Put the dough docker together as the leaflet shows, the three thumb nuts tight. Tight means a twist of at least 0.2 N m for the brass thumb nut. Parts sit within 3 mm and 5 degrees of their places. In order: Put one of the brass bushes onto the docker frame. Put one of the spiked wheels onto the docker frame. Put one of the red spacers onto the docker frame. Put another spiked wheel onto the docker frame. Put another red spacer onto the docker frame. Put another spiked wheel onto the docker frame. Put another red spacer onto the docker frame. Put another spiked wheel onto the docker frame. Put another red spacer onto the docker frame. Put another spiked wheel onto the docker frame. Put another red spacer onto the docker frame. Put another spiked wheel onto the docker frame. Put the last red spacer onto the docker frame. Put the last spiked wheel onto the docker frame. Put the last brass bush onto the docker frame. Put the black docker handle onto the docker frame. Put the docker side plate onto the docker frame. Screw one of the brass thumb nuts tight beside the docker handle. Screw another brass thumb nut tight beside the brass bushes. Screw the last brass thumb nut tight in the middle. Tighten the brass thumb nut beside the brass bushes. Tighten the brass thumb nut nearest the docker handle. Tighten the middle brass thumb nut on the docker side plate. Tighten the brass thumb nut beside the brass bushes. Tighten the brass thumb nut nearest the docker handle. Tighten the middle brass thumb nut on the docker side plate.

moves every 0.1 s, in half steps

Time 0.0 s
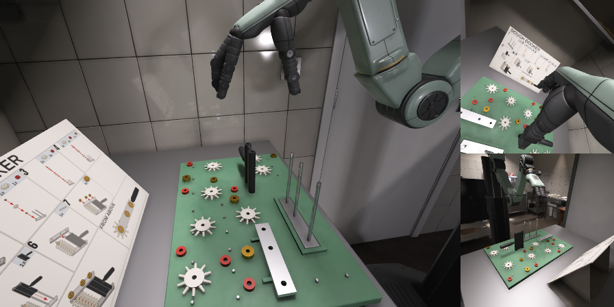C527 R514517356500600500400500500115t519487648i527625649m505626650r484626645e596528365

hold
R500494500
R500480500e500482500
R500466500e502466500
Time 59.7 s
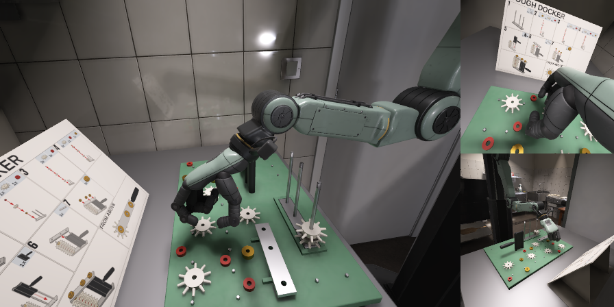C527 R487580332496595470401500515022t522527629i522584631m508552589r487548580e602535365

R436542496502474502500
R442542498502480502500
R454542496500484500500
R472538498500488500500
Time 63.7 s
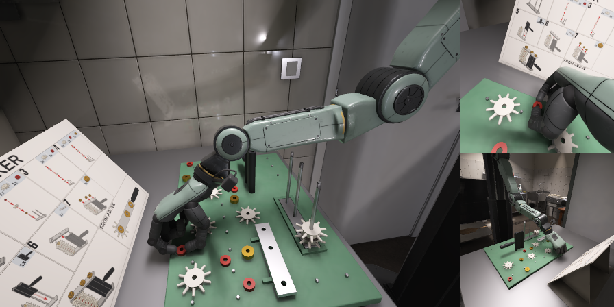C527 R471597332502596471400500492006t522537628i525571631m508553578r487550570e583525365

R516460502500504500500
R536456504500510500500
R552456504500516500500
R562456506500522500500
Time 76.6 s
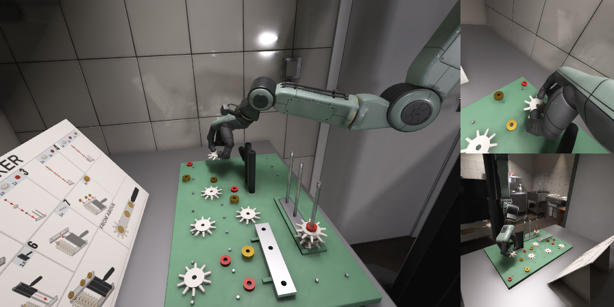C527 R487582413474596486449499586016t523531629i523579631m508553577r487550568e605536379

R544424438498496498500
R546426438498496498500
R546426438500494498500
R546428436500494498500
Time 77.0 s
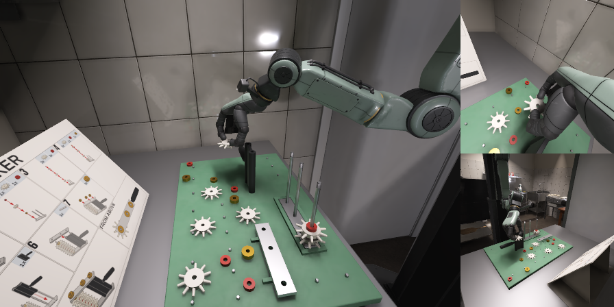C527 R499563398475596485446499584016t523531629i523579631m508554576r487551567e613539375

R548432432498494500500
R550438430
R554444426498496498500
R556452422500494498500
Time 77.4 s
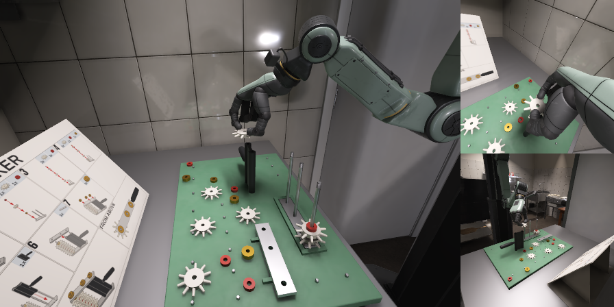C527 R510550382475595484444499583016t523531629i523579631m508554576r487551567e619540372

R558462418500494498500
R561472416498496498500
R563484414498496498500
R565494412498494498500
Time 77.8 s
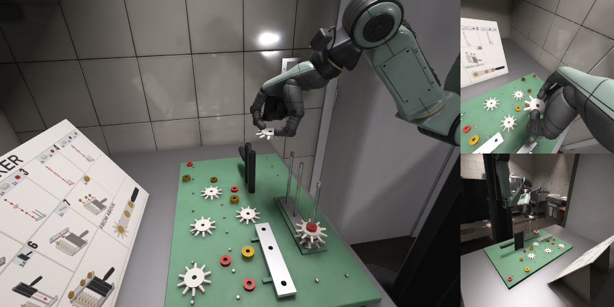C527 R522545366475596483441499581016t523531629i523579631m508554576r487551567e626541369

R563502414
R560510418498496498500
R552520428
R540526444500496498500
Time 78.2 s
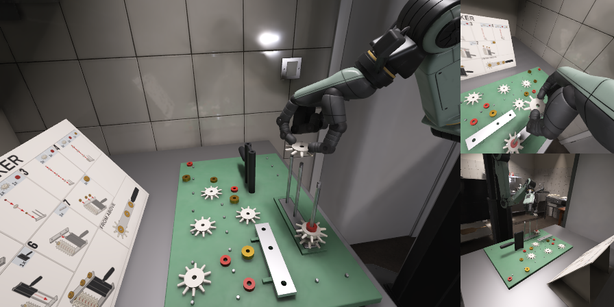C527 R536547347476595483439499579016t523531629i523579631m508554576r487551567e634542369

R524528466
R510524484
R504518494
R502510498
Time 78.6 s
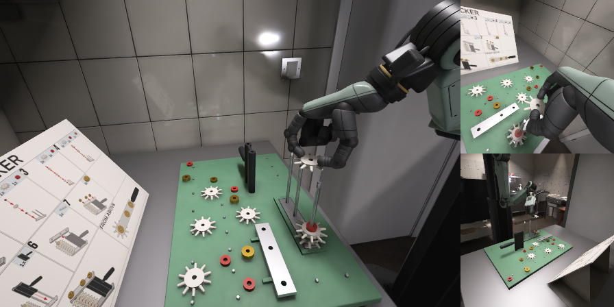C527 R538551344477596483439499579016t523531629i523579631m508554576r487551567e637542371

R500504498
hold
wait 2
R502502494498500500500
R504506486498500502500
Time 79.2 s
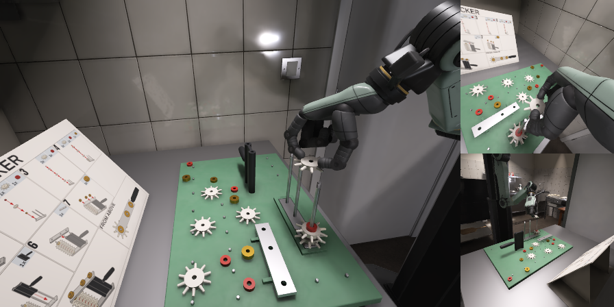C527 R539552343477596482438500579016t523531629i523579631m508554576r487551567e637542371

R506508480498500504500
R508510476
R508510476498500502500
R506510478496500504500
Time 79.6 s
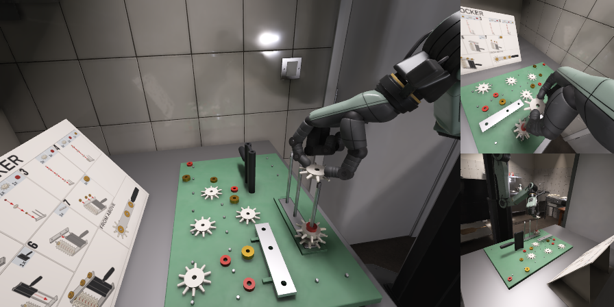C527 R540554338475595481438500579016t523531629i523579631m508554576r487551567e639542371

R504508484
R502504490t499505498i501493497r500501500
R502506496
R500508498
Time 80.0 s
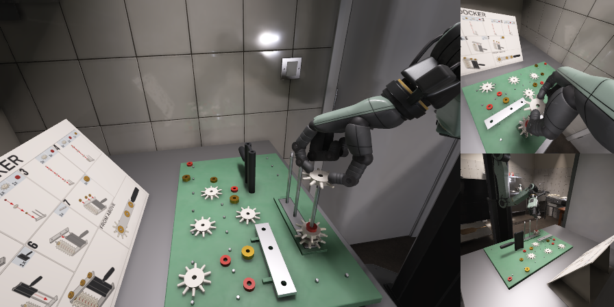C527 R541556336473594479438500579016t522531629i523579631m508554576r487552567e639542372

R500510500
R500510500
R500508500
hold
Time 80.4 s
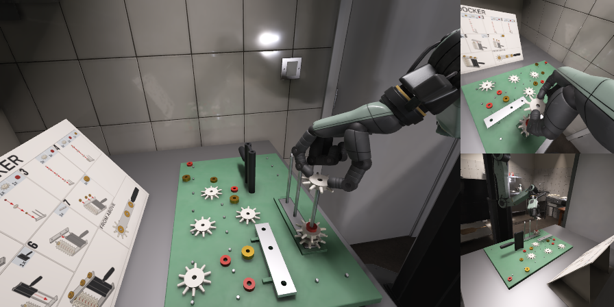C527 R541558336474594479438500579016t522531629i523579631m508554576r487552567e640542372

hold
hold
R500516500
R500530500
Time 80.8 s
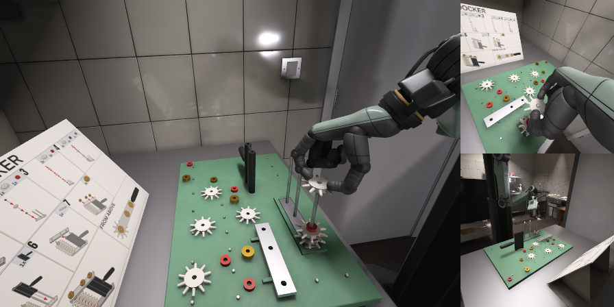C527 R541560336474594479438500579016t522531629i523579631m508554576r487552567e640542373

R502522502
hold
R500500500
hold
R500504500
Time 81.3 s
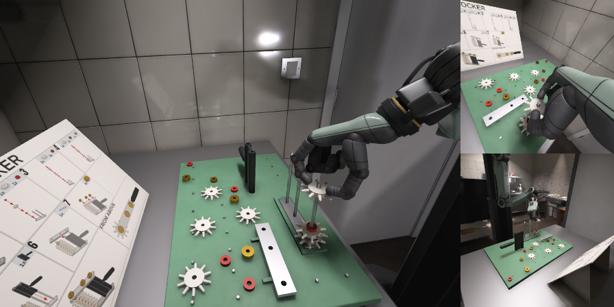C527 R541562336473594479438500579016t522531629i523579631m508554576r487552567e642542374

R500524500
R500548500
R500564500
R500568500
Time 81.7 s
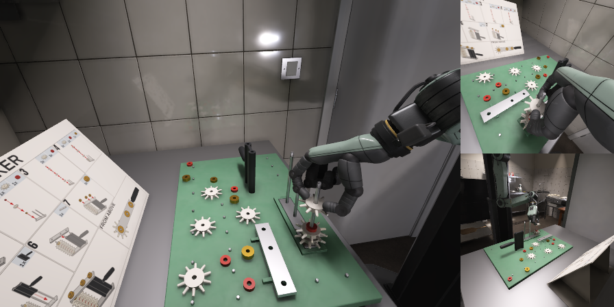C527 R540573336474594479438500579016t522531629i523579631m508554576r487552567e644542375

R502562500
R502550500
R500538500
R500526500
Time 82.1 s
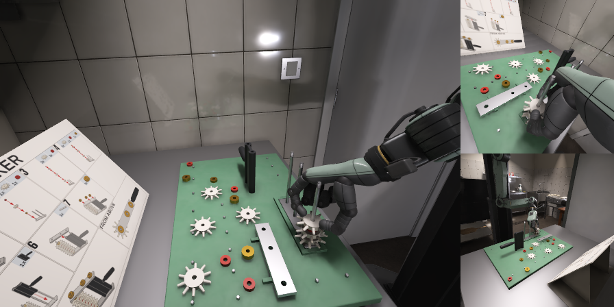C527 R541584336474594479438500579016t522531629i523579631m508554576r487552567e646542377

R500514502
hold
hold
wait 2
R500500500t500504498i501495498
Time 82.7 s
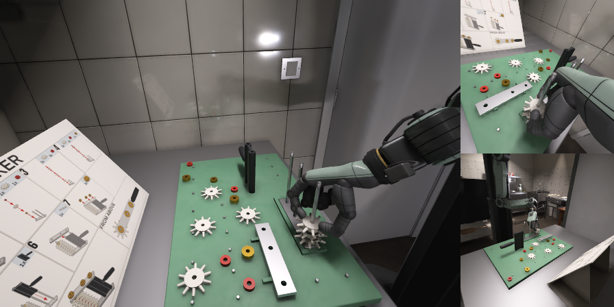C527 R541584336473594479438500579016t522531629i523579631m508554576r487552567e646542377

Rt500501499i500498499
R500498500t500499500i500501500
R500492500
R500474500t500498500i500501500
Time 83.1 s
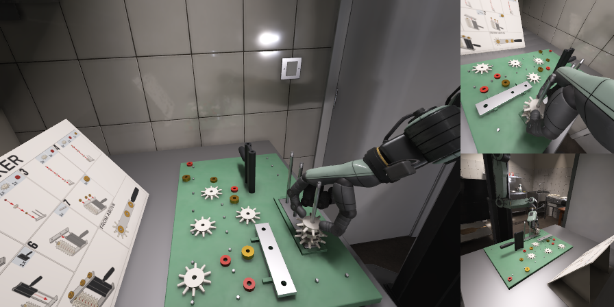C527 R541583336474594479438500579018t522530629i523580631m508554576r487552567e646542377

R500450500t500497500i499504500m500499504r500498504
R500424500m500500507r500497507
R500406500t500499500m500500507r500497508
R500406500500500500500m500500507r500499507
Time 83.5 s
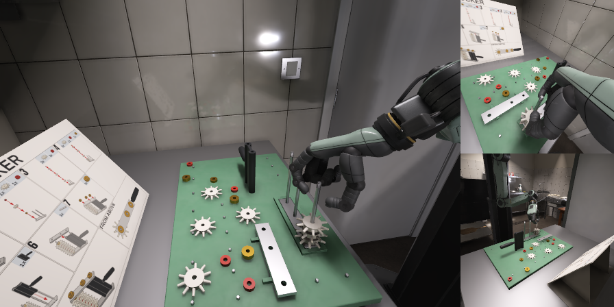C527 R541568336473594479438500579022t522528629i522584631m508553583r487549574e644542375

R498416502m500499506r500500505
R486438512m500499505
R474462528r500500502
R456480548
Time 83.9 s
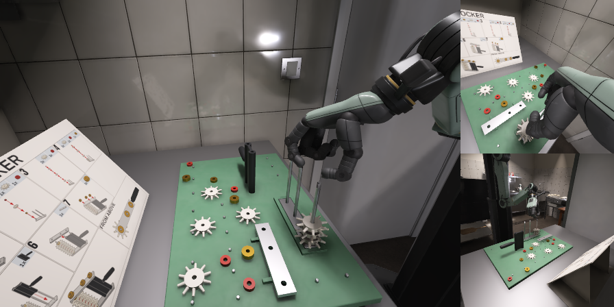C527 R537554340473594479438500579021t522528629i522584631m508552589r487549579e638542371

R442490566
R434496576
R430504580
R430512580
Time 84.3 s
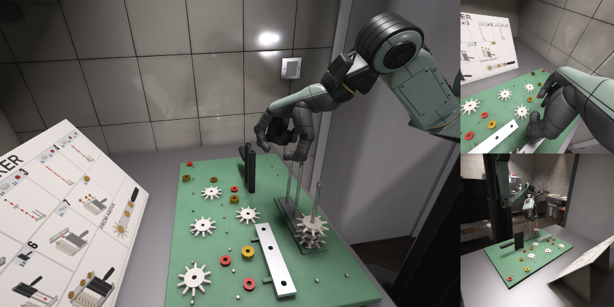C527 R522554356474594479438501578021t522528629i522584631m508552589r487548580e632542370

R432518578
R432524576500506502500
R432530576500514504500
R434534576500518504500
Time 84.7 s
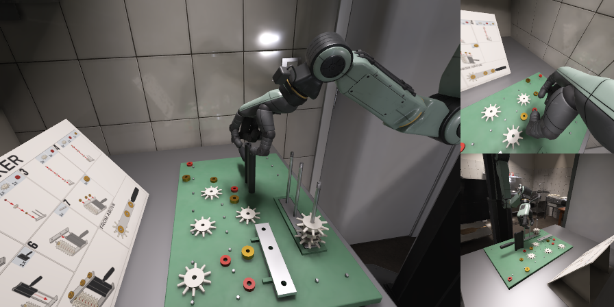C527 R507559373472594480443501582021t522528629i522584631m508552589r487548580e624541370

R436538574500518504500
R436540572502518506500
R436542572502520506500
R438542572500522504500
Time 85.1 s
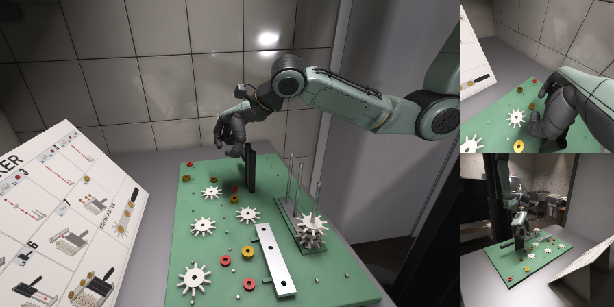C527 R493568390467593483455500589021t522528629i522584631m508552589r487548580e613539372

R436542572500522504500
R436542572500522504500
R436544570500522504500
R438544570500522506500
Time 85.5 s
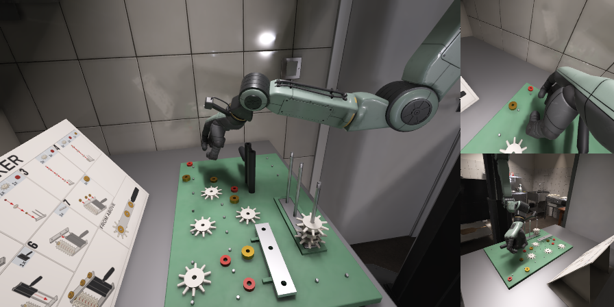C527 R478577406463592488470500595021t522528629i522584631m508552589r487548580e600534375

R438542570500522506500
R444538562500518504500
R450536554500514502500
R456536548500514502500
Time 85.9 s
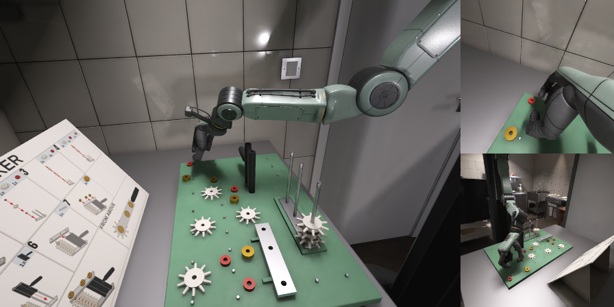C527 R466585419460591492482501598021t522528629i522584631m508552589r487548580e585526380

R462534542500512504500
R468532534500508502500
R478532524502506502500
R486532514502504502500
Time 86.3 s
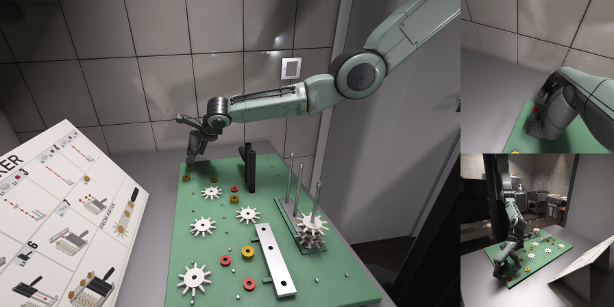C527 R460591426458591494487500599021t522528629i522584631m508552589r487548580e573517384

R496524504500502500500
R500510498500502500500
R502502498
hold
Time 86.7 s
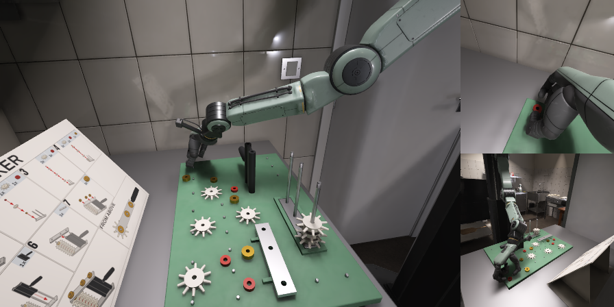C527 R459594427458591495488500599021t522528629i522584631m508552589r487548580e570514385

R500500500t500502500i500498500
R500508500t500505500i500496500
R500516498t500503499i500497499r500500499
R502518498t500499500i500499500r500499500
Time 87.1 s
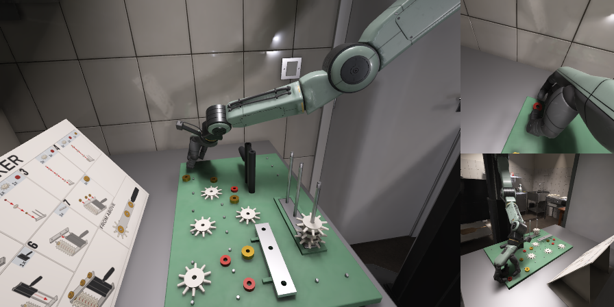C527 R460597427458591495488500599016t522531629i523581630m508552589r487548579e569513385

R500512500t500501500i500499500r500500501
R500510500t500500499i500498499r500501500
R500508500t501500500i500499500r500501500
R500506500t501500500
